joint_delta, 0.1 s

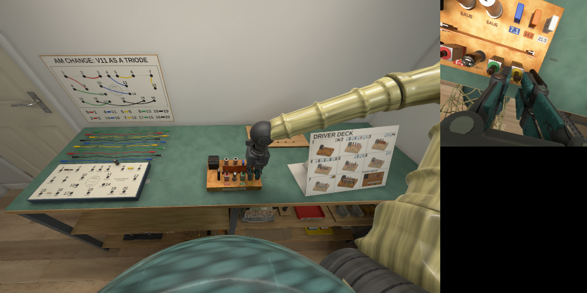R joints 132 53 37 138 -86 -61 -98, 494 -234 114, 0 0 -100, -16 -99 0, 19. Torso joints 649. Base. Camera 130 -16 680, 69 -13 -71, -19 -98 0

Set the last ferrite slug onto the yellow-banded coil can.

R500499500500499501503505 B500500500
